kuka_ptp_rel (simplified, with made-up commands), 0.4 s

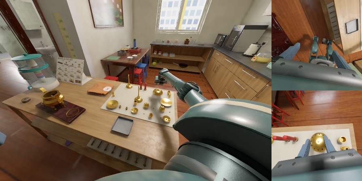R joints 55 53 -38 35 -133 53 24, 567 -697 123, 41 -40 -82, -70 -71 0, 44. L joints 107 43 -64 119 -59 115 -94, 314 160 433, 0 0 -100, 0 -100 0, 110. Torso joints 414. Base. Head -37 36. Camera 99 -53 598, 65 -49 -59, -60 -80 0

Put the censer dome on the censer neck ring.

R: PTP_REL {A1 0.14, A2 -3.69, A3 -0.35, A4 -7.66, A5 0.55, A6 -5.45, A7 -2.82}
L: PTP_REL {A1 -0.02, A2 0.04, A3 0.00, A4 -0.01, A5 -0.02, A6 0.01, A7 -0.05}
